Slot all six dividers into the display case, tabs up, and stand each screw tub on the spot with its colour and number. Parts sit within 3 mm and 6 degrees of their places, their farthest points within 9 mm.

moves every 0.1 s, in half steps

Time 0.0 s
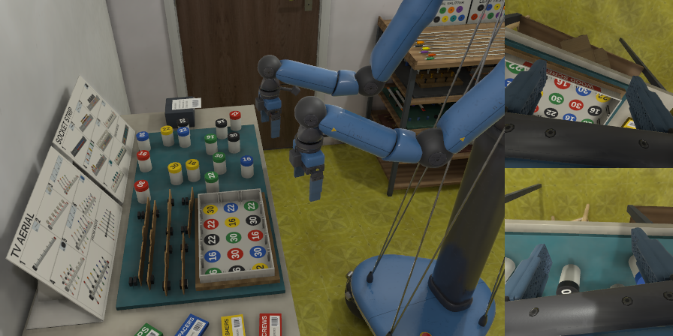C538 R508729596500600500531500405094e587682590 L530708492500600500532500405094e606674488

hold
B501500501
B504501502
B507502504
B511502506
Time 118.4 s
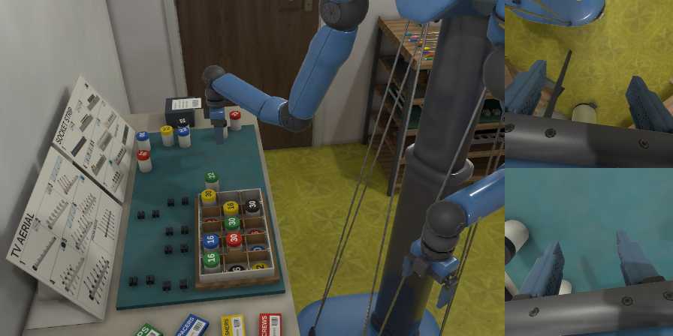C538 R463736597500600499511499401063e525684547 L595733427500600500554500416094e661669471

R496498621502474500500
R497498609502476500500
R498498590500480502500
R497498558500488502500
R497498527502494500500
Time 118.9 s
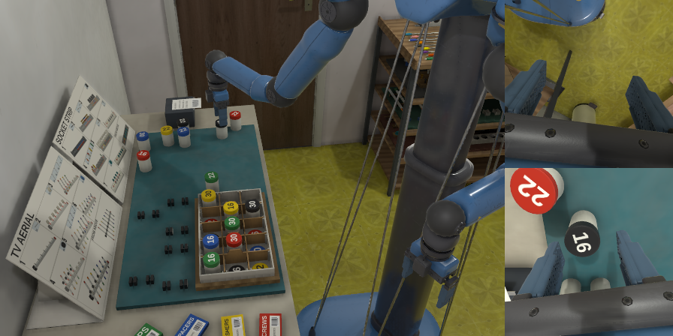C538 R463736624500600499531499405063e516674564 L594733427500600500554500416094e661669471

R498498509
R498498502
hold
hold
R500508500
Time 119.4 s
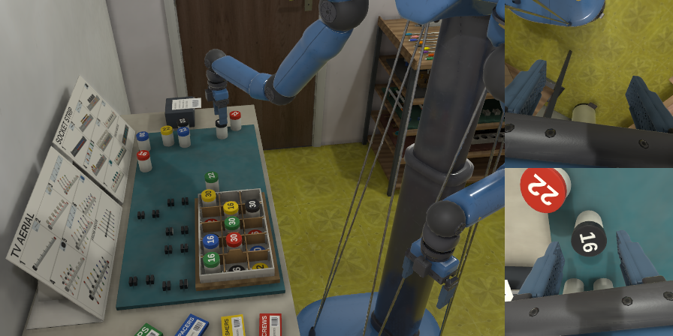C538 R463736625500600500532500405063e516673565 L595733427500600500554500416094e661669471

R500518498
R500526498
R500528500
R500522500
R500516500500500500470
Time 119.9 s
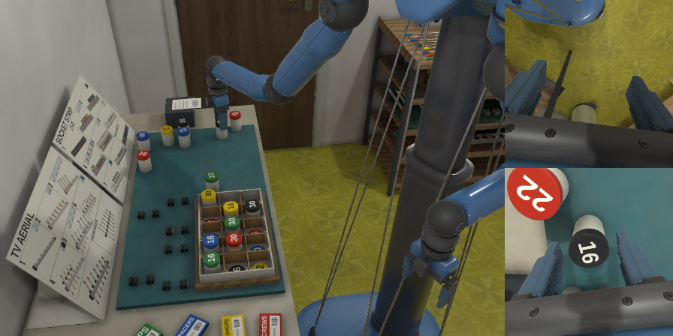C538 R463743625500600500532500405063e515673566 L594733427500600500554500416094e661669471

R500510500
R498504500
hold
R500500500
hold
hold
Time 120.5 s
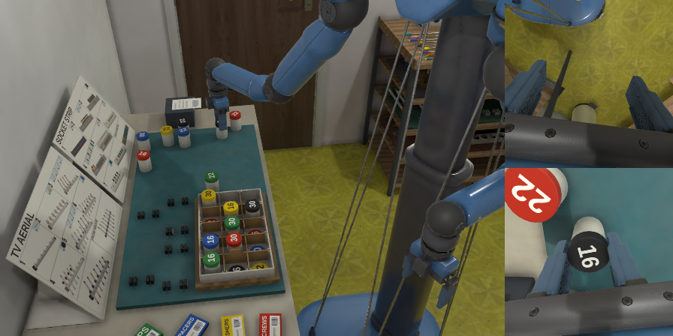C538 R463744625500600500532500405043e515673566 L595733427500600500554500416094e661669471

hold
hold
R500488500
R500474500
R500444500500504502500
R502418498500512500500
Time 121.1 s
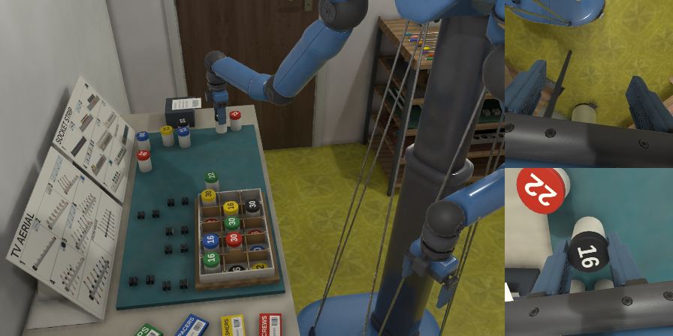C538 R462738625500600500531500405043e516674565 L594733427500600500554500416094e661669471

R503418493500520500500
R501432485500528500500
R504460458500532500500
R508486429500534498500
R510500400498536498500
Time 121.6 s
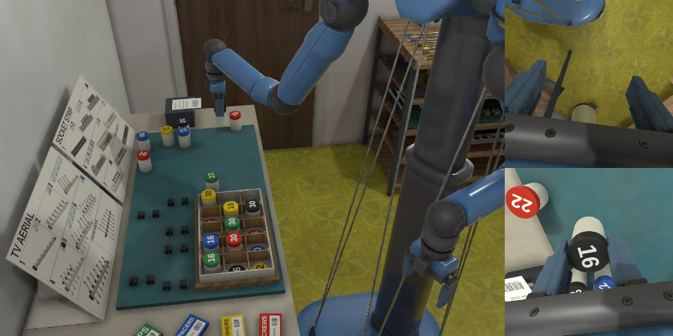C538 R464723613500600500501500400043e519678559 L594733427500600500554500416094e661669470

R513500381498536500500
R515498372500534500500
R515498372500534500500
R515500372498536500500
R515502372498536500500
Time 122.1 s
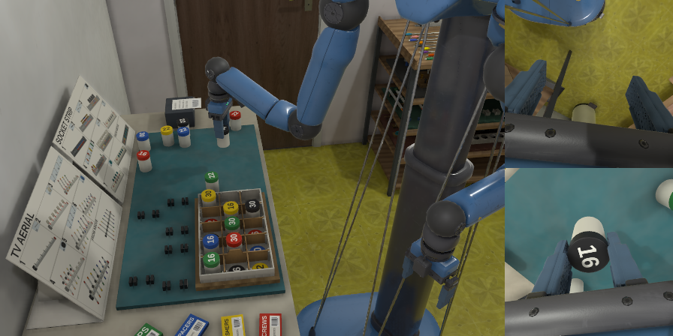C538 R468723578500600501467501406043e532687539 L595733427500600500554500416094e661669470

R513502375498536498500
R513502375498536500500
R513502373498534500500
R513500371498534500500
R513500371498536500500
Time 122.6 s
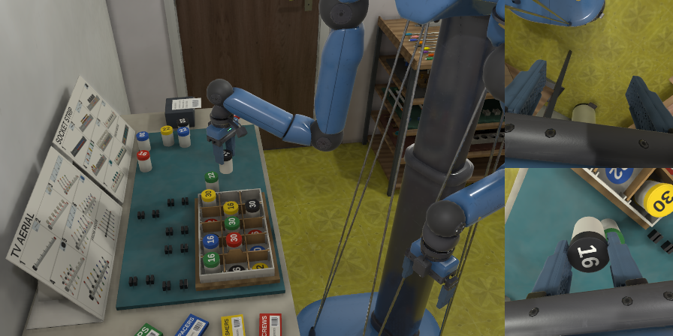C538 R472723546500600501440500420043e546689528 L594733427500600500554500416094e661669470

R513500373498536500500
R513500373498534500500
R513502373498534500500
R513502373498536500500
R513500371498536500500
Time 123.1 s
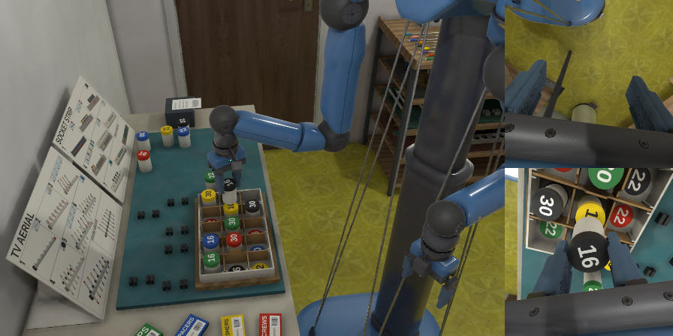C538 R476723508499600501414500448043e551690527 L595733427500600500554500416094e661669470

R513500371498534498500
R513500371498534498500
R513500371498536500500
R511500373498536500500
R511500383498532500500
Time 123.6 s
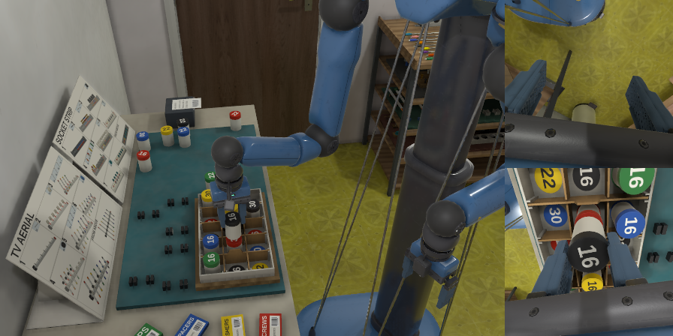C538 R480723473500600501402500480043e542689521 L594733427500600500554500416094e661669470

R511502402498526500500
R505514436498518498500
R501526465498508498500
R499526486498502500500
R500520498
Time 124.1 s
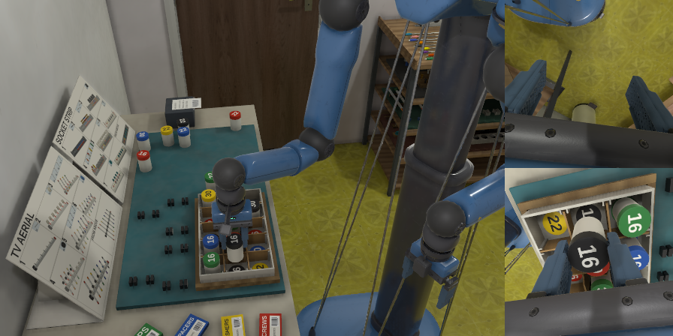C538 R482728460500600500400500491043e537688515 L594733427500600500554500416094e661669470

R500512502
hold
hold
hold
hold
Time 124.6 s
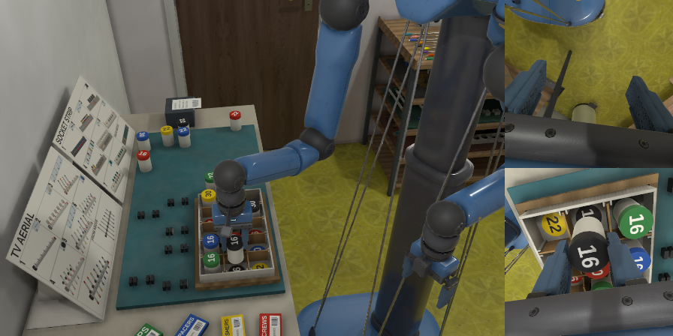C538 R482729461500600500400500491043e538688515 L595733427500600500554500416094e661669471

R500512498500502500500
R500526498
R500544500
R502554500
R502546500
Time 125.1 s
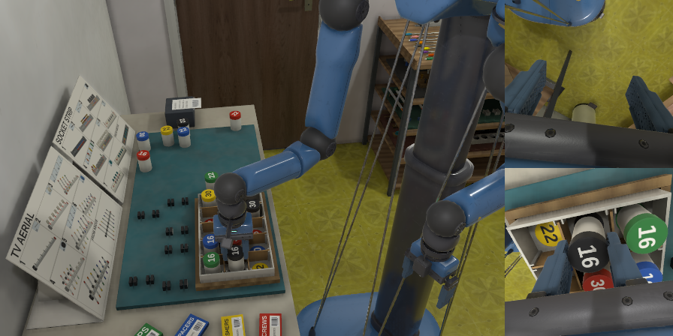C538 R482739460500600500400500492043e539688516 L594733427500600500554500416094e661669471

R500530500500500500510
R500516500500500500508
R500508500
hold
hold
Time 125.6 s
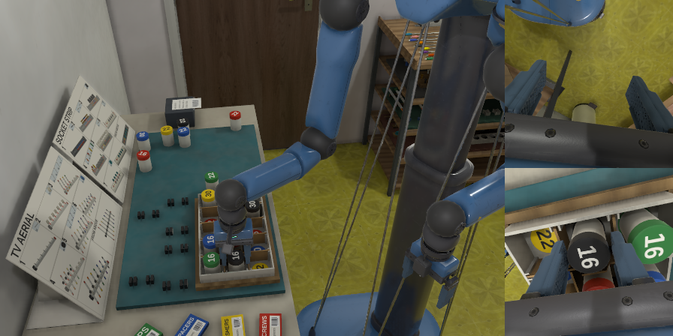C538 R482743460500600500400500492051e539688516 L595733427500600500554500416094e661669471

hold
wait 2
R500488502
R500474502
R500466502
R501466504
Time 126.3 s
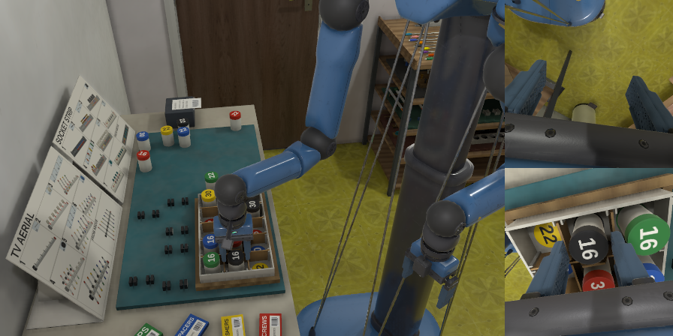C538 R482739460500600500400500492051e539688516 L595733427500600500554500416094e661669471

R498480523
R497494547500500500511
R499500578
R498500602
R497500615
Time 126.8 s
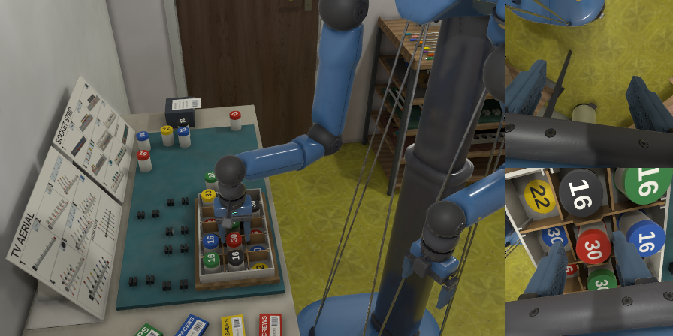C538 R481736477500600499400500492061e545689523 L594733427500600500554500416094e661669471

R496500619
R498500621
R498500619
R496500619
R496500621
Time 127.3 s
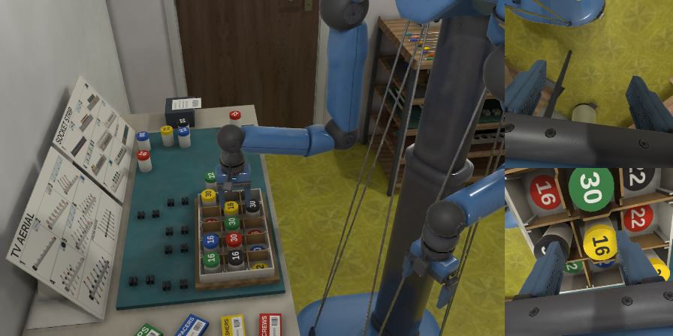C538 R480736510500600499400500492062e557689528 L595733427500600500554500416094e661669471

R496500621
R496500623
R494500624
R494500622
R496500621
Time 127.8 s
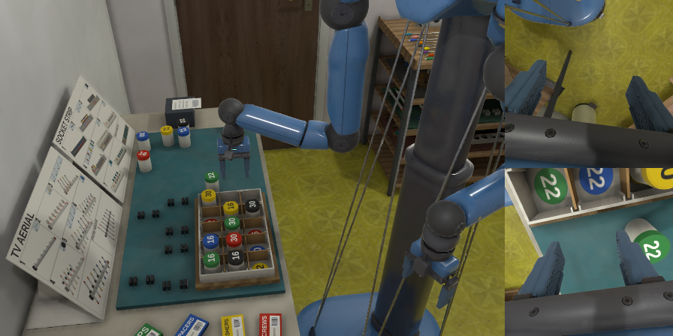C538 R479736544500600499400500492062e556689525 L595733427500600500554500416094e661669471

R494500622
R494500624
R494500624
R496500623
R496498623
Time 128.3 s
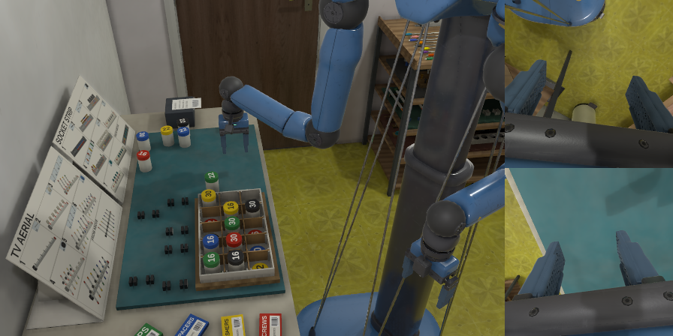C538 R478736578500600499400500492062e542689532 L594733427500600500554500416094e661669471

R494498624
R494498622
R494498622
R494498624
R494498624
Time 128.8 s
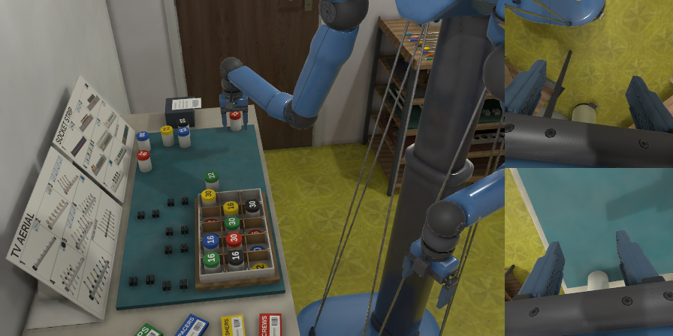C538 R477736611500600499400500492062e529684551 L594733427500600500554500416094e661669471

R494498620
R495498607
R495498589
R497498556
R497496527
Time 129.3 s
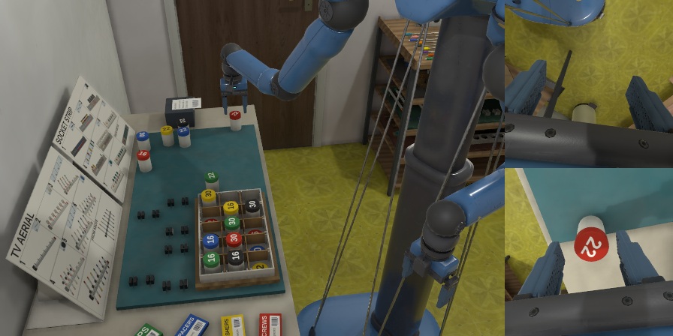C538 R476736637500600499400500492062e520672571 L594733427500600500554500416094e661669471

R498496511
hold
hold
hold
R498510500
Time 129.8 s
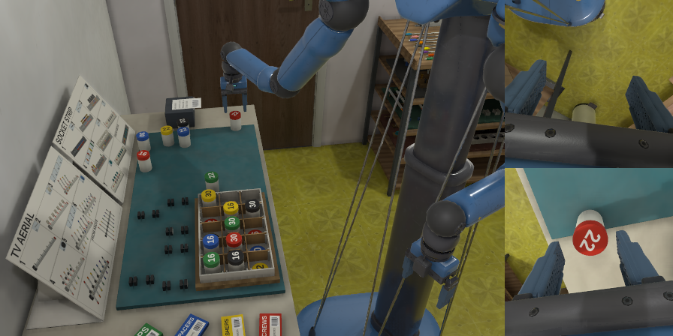C538 R476736638500600500400500492062e520671572 L595733427500600500554500416094e661669471

R498520500
R498526500
R500528498
R500522498
R500514500500500500470
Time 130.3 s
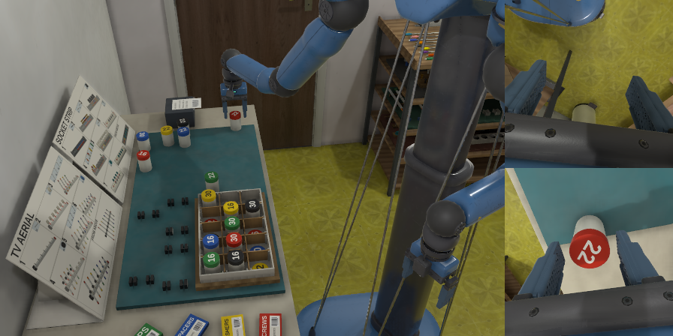C538 R475743638500600500400500492062e519671573 L594733427500600500554500416094e661669471

R500508500
R500506500
hold
hold
hold
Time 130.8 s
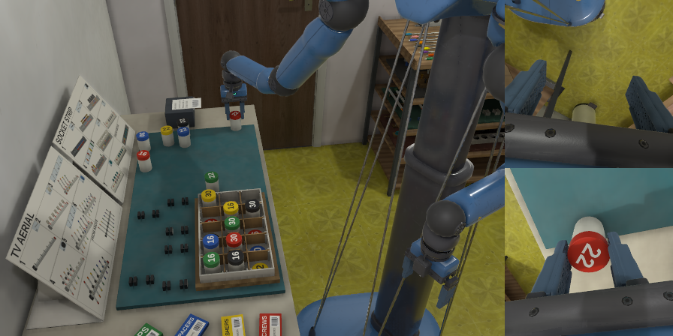C538 R475744638500600500400500492043e519670573 L595733427500600500554500416094e661669471

hold
hold
hold
R500490500
R500476500
R500446500502498500500
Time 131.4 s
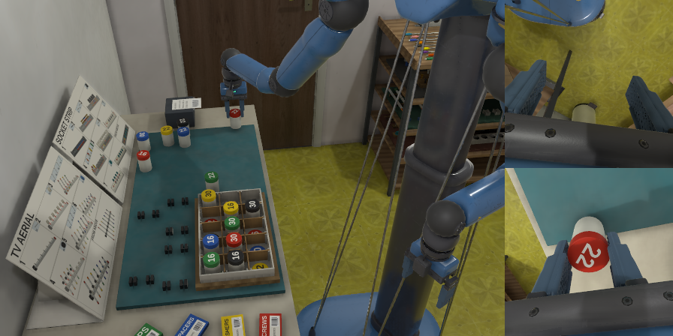C538 R475740638500600500400500492043e519671573 L594733427500600500554500416094e661669471

R502420500500496500500
R501416496500492500500
R499430486500488500500
R494458462500484500500
R491484435498484500500
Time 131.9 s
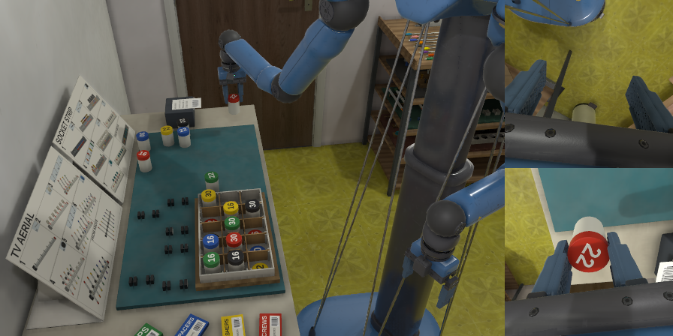C538 R475723632500600501402500481043e521674569 L595733427500600500554500416094e661669470

R489498406498484500500
R487500386500484500500
R485500376500484498500
R485498375500486498500
R487500376498486500500
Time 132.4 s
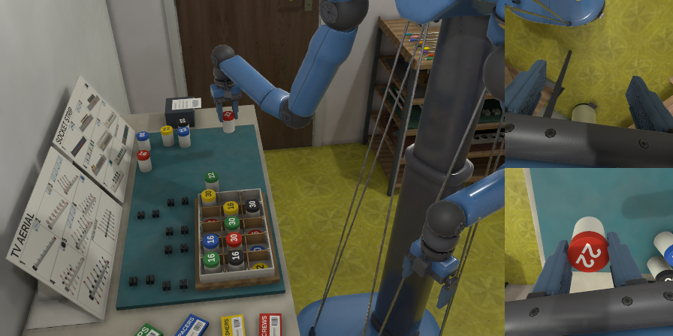C538 R471723600500600501406500466043e527684549 L594733427500600500554500416094e661669470

R488502378498484500500
R485500376498484500500
R485500376498484500500
R485500376500484500500
R483500377500484500500
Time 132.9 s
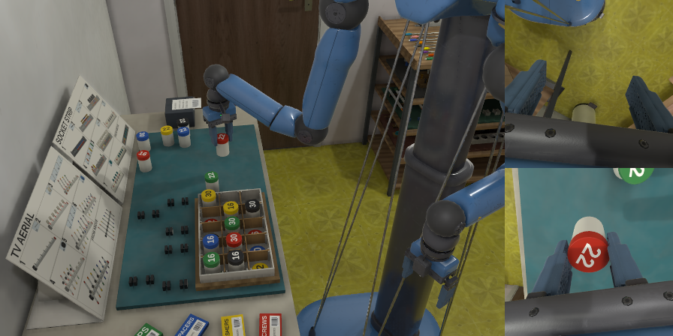C538 R467723566500600501412501452043e536688534 L594733427500600500554500416094e661669470

R483500375498484500500
R485502375498484500500
R485502376498484500500
R483500377498484500500
R483500375498486500500
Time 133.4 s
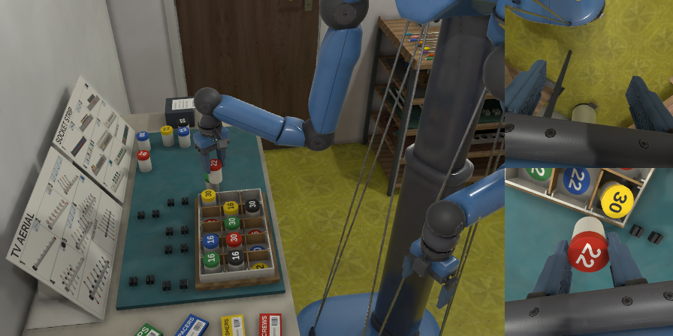C538 R464723531500600501421500439043e540689527 L595733427500600500554500416094e661669470

R483500377498486500500
R486500391498486500500
R488502409498488500500
R490516441500492498500
R494526469
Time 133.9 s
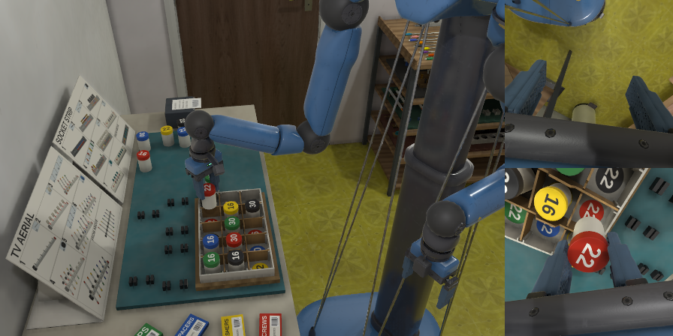C538 R461725507501600501428501431043e536688524 L594733427500600500554500416094e661669470

R498526488498500500500
R500520498
R500510502
hold
hold
hold
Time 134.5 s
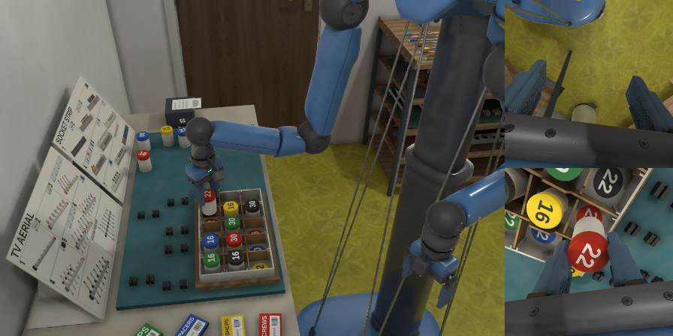C538 R461729506500600500428500431043e537688524 L595733427500600500554500416094e661669471

hold
R498512500
R498528500500498500500
R500544500
R502552500
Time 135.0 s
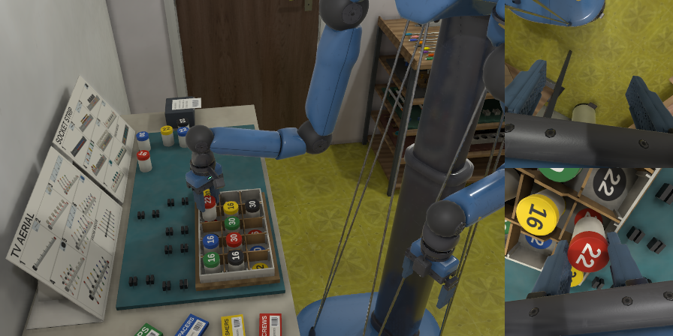C538 R460737506501600500428500430043e537689524 L594733427500600500554500416094e661669471

R502546500
R500532500500500502510
R500518500500500502508
R502506500500500500500
R502502500
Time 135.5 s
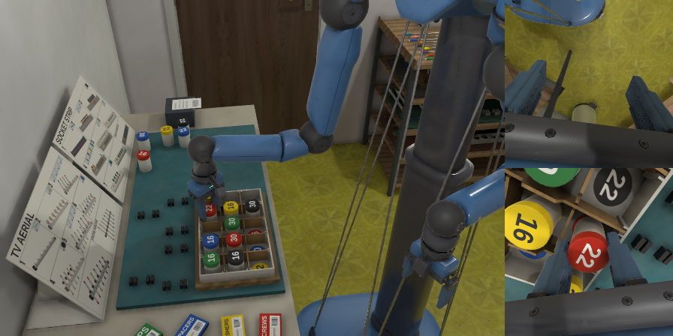C538 R461743506500600500428500430047e538689524 L595733427500600500554500416094e661669471

hold
hold
hold
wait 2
R500492500
R500482500
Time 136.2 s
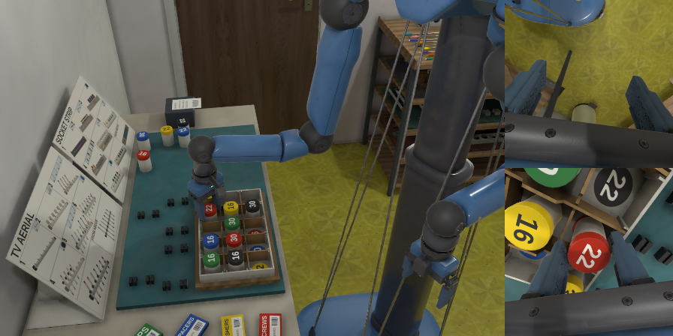C538 R461743506500600500428500430051e538689524 L595733427500600500554500416094e661669471

R500466500
R500456500
R500464500
R500478500
R500490500
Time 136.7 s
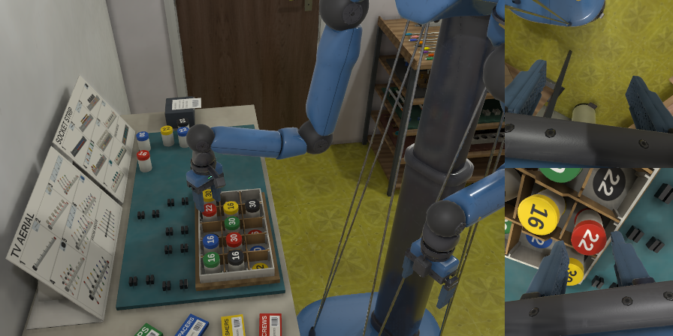C538 R461734506500600500428500430051e538689524 L595733427500600500554500416094e661669471

hold
hold
B500498500
B498492500
B496482500
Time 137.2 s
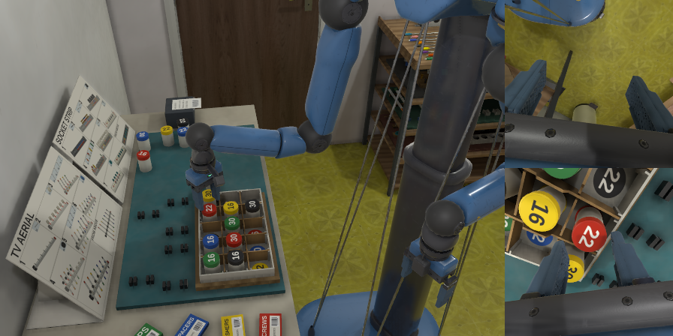C538 R460734508500600501428500430051e537689525 L594733429500600501554501416094e661669472

B495473501
B494466501
R496502509 B492461500
B492457500
B492455501
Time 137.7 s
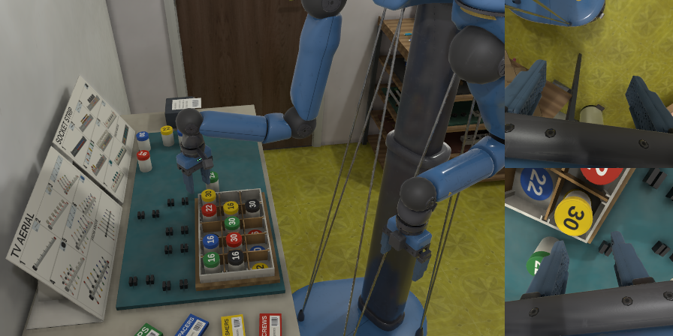C538 R450734528500600500428500430051e528689543 L584733449500600500555500416094e652669490

B492456501
B492460501
B493464500
B494469500
B495476500
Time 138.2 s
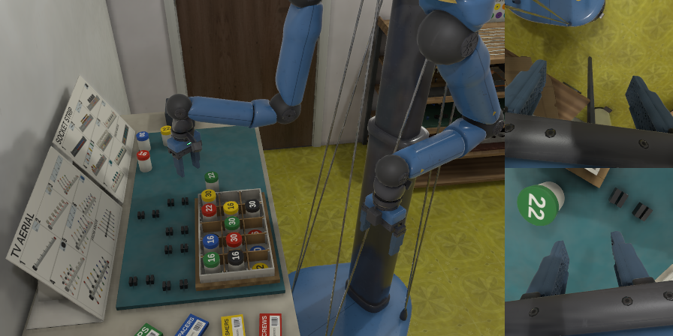C538 R442734546500600500428500430051e519689563 L576733467500600500555500416094e643669510

B497485501
hold
hold
hold
hold
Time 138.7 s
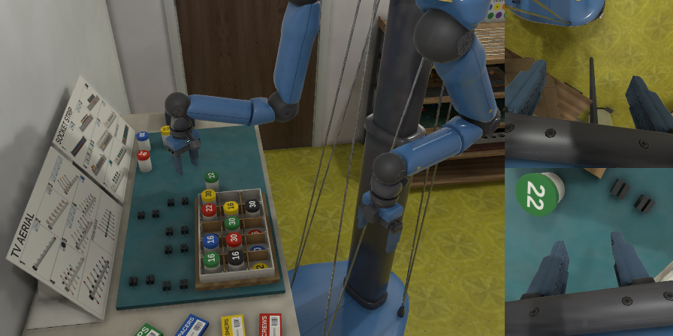C538 R441733548500600500429500430051e517689566 L575733469500600500555500416094e641669513

hold
hold
R505502503500496500500 B500500500
R516502499500490500511
R540504496500480500500
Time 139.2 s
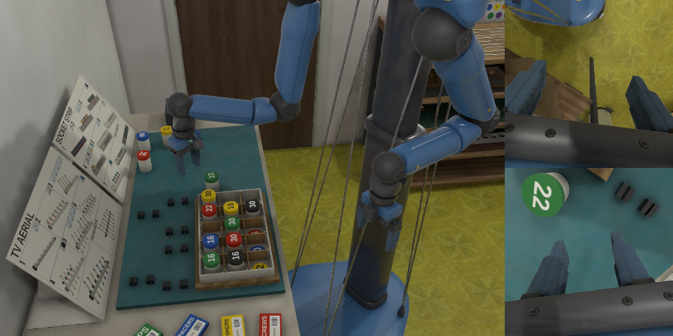C538 R443734548500600500433500426051e519689566 L575733470500600500555500416094e641669513

R560506494500468500500
R568508494500462500500
R565508497500464500500
R543506501500476500500
R520504500500486498500
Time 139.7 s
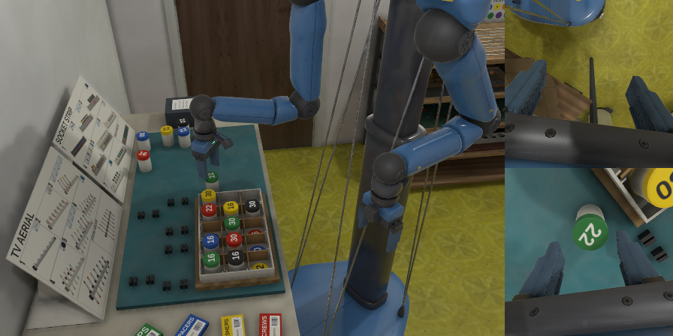C538 R458736547500600500457500410062e534689570 L575733470500600500555500416094e641669513

R508502498
hold
hold
R500498500
hold
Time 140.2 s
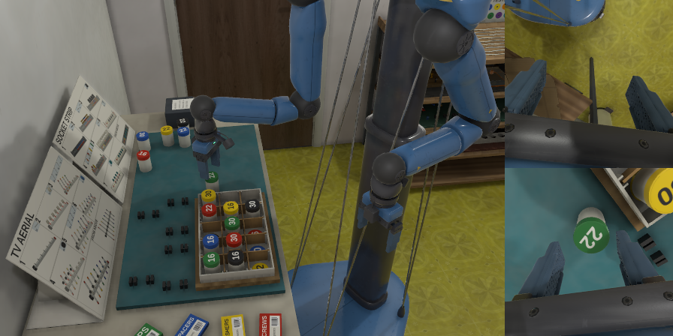C538 R459736547500600500458500409062e534689570 L575733470500600500555500416094e641669513

hold
R502500498
R501502496500500502500
R501508496
R503516495
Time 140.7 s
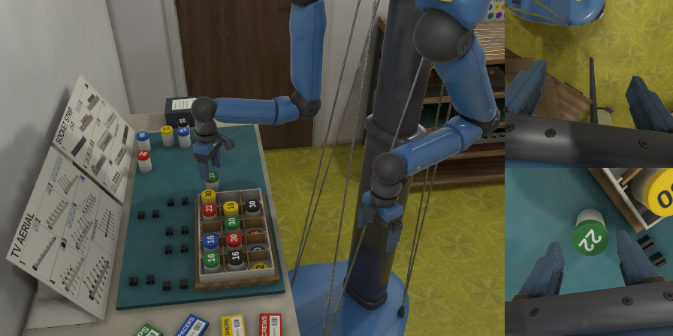C538 R459737546500600500458500409062e535689570 L575733470500600500555500416094e641669513

R503526495
R502530500
R498524500
R498514500498500500470
R500508500
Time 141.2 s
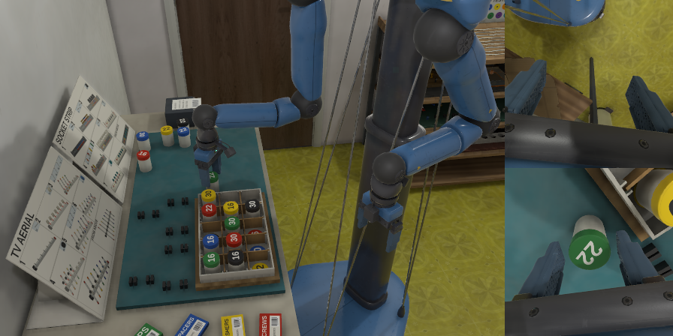C538 R459743546500600500458500409062e535689571 L575733470500600500555500416094e641669513

R502506500500500500500
hold
hold
hold
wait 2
R500490500
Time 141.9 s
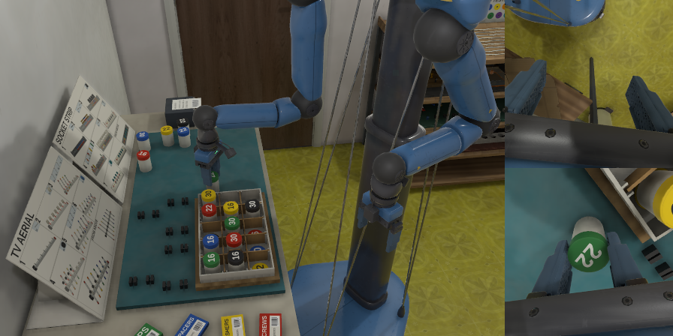C538 R459744546500600500458500409043e536689571 L575733470500600500555500416094e641669513

R500474500
R498446500500502500500
R500424500500504500500
R502428500500506500500
R507446496500508500500
